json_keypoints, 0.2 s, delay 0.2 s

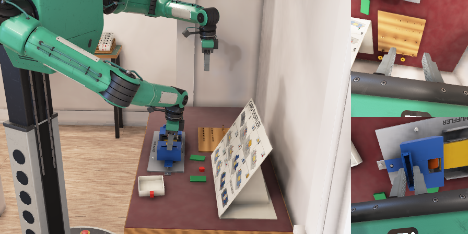R 396 207 86, -11 -4 -99, -43 90 1, 15. L 415 504 334, 0 0 -100, -43 90 0, 50. Base. Camera 1129 -1153 902, -42 81 -41, 89 46 0
{"right": {"points": [409.1, 211.6, 204.9, 403.6, 191.3, 85.5, 388.5, 222.7, 85.9]}, "left": {"points": [414.0, 504.5, 453.6, 399.5, 535.9, 333.5, 429.7, 472.9, 333.7]}, "base": [0.0, 0.0, 0.000]}

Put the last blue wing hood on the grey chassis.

{"right": {"points": [409.1, 211.6, 201.2, 400.4, 198.0, 81.9, 391.8, 216.0, 82.1]}, "left": {"points": [414.1, 504.5, 453.7, 399.5, 535.9, 333.6, 429.7, 472.9, 333.8]}, "base": [0.1, -0.1, 0.000]}
